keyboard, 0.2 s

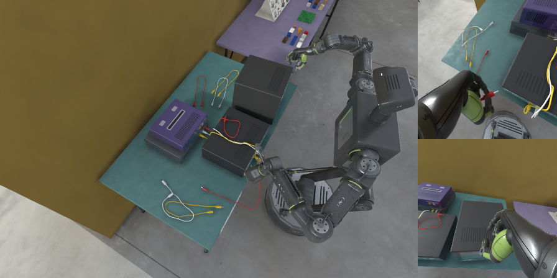R 452 977 1036, -30 91 -30, -69 1 72, 11, tips 17 29 106, 17 66 108, 6 44 74, -10 40 66, -21 39 59. L 225 1186 515, 25 86 44, 84 -42 34, 1, tips 18 -34 106, 19 -55 109, 7 -45 63, -10 -43 56, -22 -42 51. Base. Camera 1391, 0 86 51, 100 0 0

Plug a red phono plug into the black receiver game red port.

L> d22 f19 w16 i1 q6 l3 x1
